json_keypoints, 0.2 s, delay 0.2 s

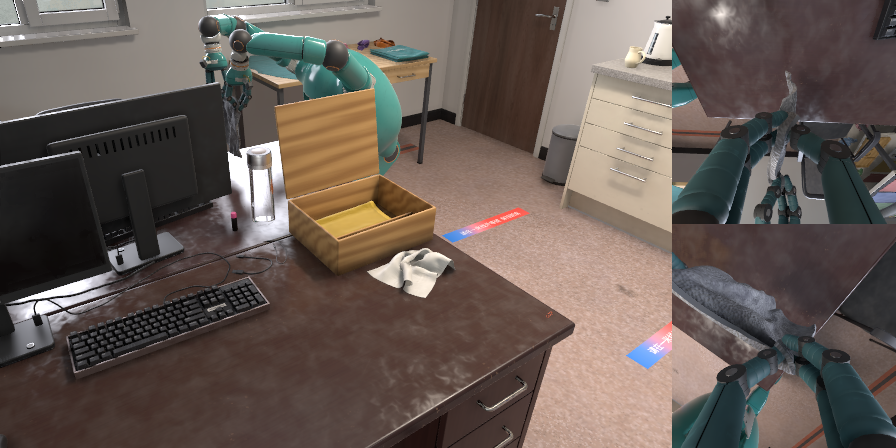R 569 11 261, 0 19 -98, 61 -78 -15, 0, tips 0 -4 146, 12 6 148, -12 3 148. L 570 163 260, 1 -29 -96, 100 0 1, 0, tips 0 5 146, 12 -4 148, -12 -4 148. Base. Camera 1264 1796 810, -48 -71 -51, -83 56 1
{"right": {"points": [568.2, -11.8, 378.6, 562.6, 19.3, 262.4, 574.7, 3.6, 259.4], "thumb": [0.0, -4.3, 145.6], "index": [11.5, 5.8, 147.6], "middle": [-11.5, 3.2, 148.1]}, "left": {"points": [569.8, 197.8, 374.9, 580.4, 162.9, 260.2, 560.4, 163.0, 260.0], "thumb": [0.0, 4.6, 146.2], "index": [11.5, -3.6, 147.5], "middle": [-11.5, -3.7, 147.6]}, "base": [0.0, 0.0, 0.000]}

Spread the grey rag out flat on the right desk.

{"right": {"points": [564.1, -13.4, 378.8, 560.2, 18.0, 262.7, 568.9, 0.0, 259.3], "thumb": [0.0, 11.3, 137.4], "index": [11.5, -8.1, 140.7], "middle": [-11.5, -12.3, 140.1]}, "left": {"points": [565.4, 200.7, 375.3, 576.3, 165.6, 260.6, 555.8, 165.6, 260.5], "thumb": [0.0, -13.2, 136.4], "index": [11.5, 11.1, 139.7], "middle": [-11.5, 11.1, 140.3]}}
